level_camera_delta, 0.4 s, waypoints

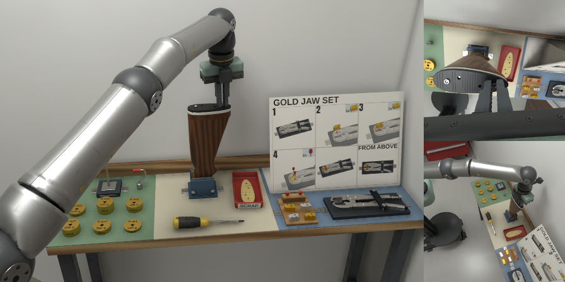R 25 512 1078, 3 100 5, 96 -4 29, 7. Camera 821, -1 51 86, 100 1 0

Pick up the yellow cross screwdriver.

R500500500501522500515
